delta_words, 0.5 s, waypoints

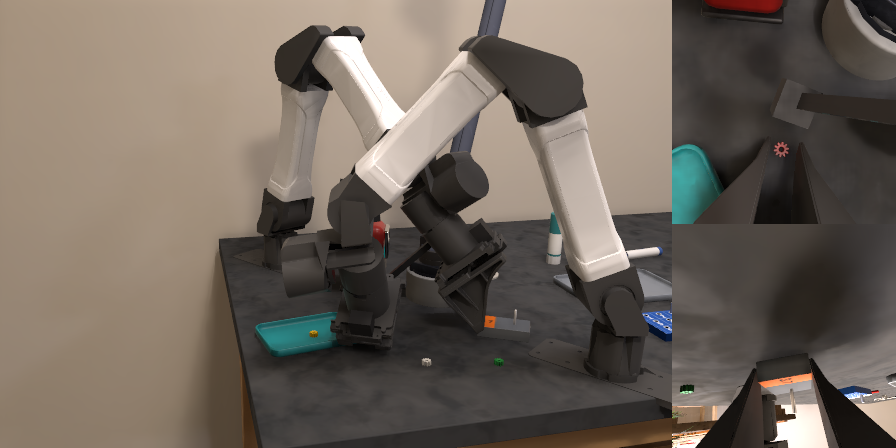R 202 374 850, 63 76 -17, 26 -1 97, 39. L 67 371 872, 15 82 55, 97 0 -26, 21. Camera 392, 0 27 96, 100 -1 0

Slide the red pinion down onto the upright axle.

R right 0 close 10 L right 1 down 7 away 2 tipaway 0 close 4
